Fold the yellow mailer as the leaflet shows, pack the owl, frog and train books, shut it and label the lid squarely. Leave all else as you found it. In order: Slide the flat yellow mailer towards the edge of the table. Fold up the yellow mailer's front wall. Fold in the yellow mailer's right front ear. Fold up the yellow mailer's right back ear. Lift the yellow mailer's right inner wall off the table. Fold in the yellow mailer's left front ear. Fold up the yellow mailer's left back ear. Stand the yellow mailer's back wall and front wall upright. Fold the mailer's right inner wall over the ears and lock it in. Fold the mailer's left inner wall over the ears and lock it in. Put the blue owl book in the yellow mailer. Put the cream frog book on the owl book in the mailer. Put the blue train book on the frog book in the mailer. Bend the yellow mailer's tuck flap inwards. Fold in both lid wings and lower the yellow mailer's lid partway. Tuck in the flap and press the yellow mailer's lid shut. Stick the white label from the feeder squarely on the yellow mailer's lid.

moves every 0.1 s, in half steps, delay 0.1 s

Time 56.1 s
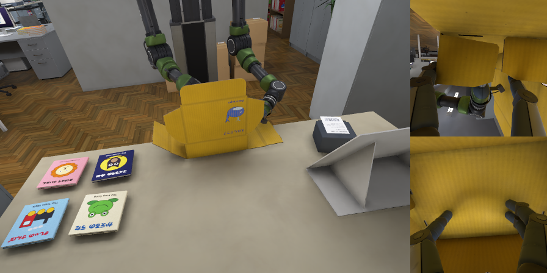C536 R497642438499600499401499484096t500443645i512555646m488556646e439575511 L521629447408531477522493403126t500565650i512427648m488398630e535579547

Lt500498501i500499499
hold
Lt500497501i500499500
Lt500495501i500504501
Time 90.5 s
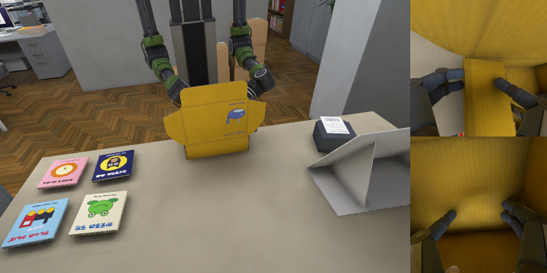C536 R485642438499600500401499485080t500451645i512548646m488548646e434576514 L523630425483576438402480502048t500535630i512469630m488469630e536579543

Rt500497501 Lt500499501
Ri500500501 L500510502502496496500t500494500i500505500m500505500
L499524510508488487500
R498522504 L501534512512484479500t500495499i500500499m500500501
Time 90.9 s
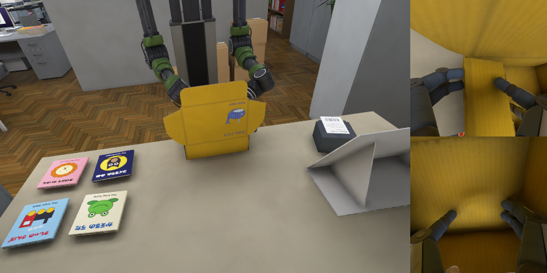C536 R485642438499600499401499485080t500451646i512548647m488548647e434576514 L523632425487578438402482499044t500532630i512471631m488471630e536579544

Ri500499500 L501538510515482476500i500499500m500498500
L504534504515482476500t500496498i500503499m500503499
L504530500515482476500t500496498
Rt500498501i500500499 L504526498513484477500i500504499
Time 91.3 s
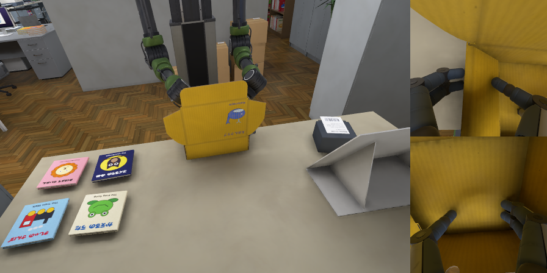C536 R484642438499600499401499485080t500450646i512547647m488547647e434576514 L524637427503583445401496489040t500528629i512472630m488471630e536579545

L504520498512486479500
L504516498512488483500t500498500i500502500m500502500
Rt500498500i500501500 L504514498510492487500i500502500
L504512500509494491500m500502500
